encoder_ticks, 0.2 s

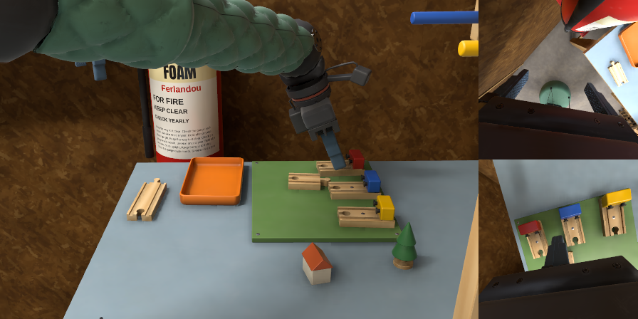R joints 78 20 -97 46 -113 64 -109, 1101 -254 54, 32 -23 -92, -58 -81 0, 0. L joints 49 25 -42 97 52 -116 47, 814 133 179, 0 0 -100, 0 -100 0, 110. Torso joints 820. Camera 545 -829 427, 48 77 -43, 84 -54 -2
2934,2275,943,2575,757,2781,807,0,2603,2332,1566,3149,2637,733,2578,110,820

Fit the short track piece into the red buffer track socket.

2923,2263,940,2551,751,2770,825,0,2602,2333,1566,3151,2638,733,2579,110,820
